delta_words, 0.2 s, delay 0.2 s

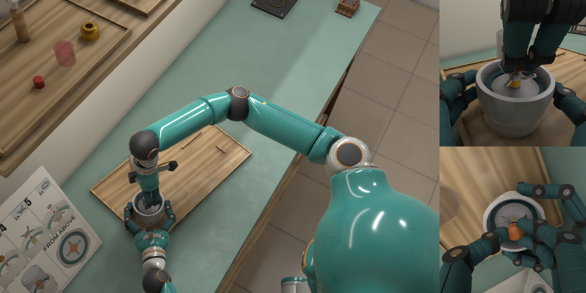R -90 1227 678, 1 100 -3, 42 -3 -91, 9, tips 0 -13 145, 12 13 146, -12 13 146. L -90 1268 666, -18 16 97, 98 -1 18, 84, tips 0 53 145, 12 -48 147, -12 -48 147. Base. Camera 1321, 7 82 57, 100 -9 0

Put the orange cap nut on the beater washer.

R right 2 down 1 cw 52 tipright 2 close 9t500517492i500487495m500486495 L right 0 tipaway 0 close 15t500471497i500521498m500524498 B500500500
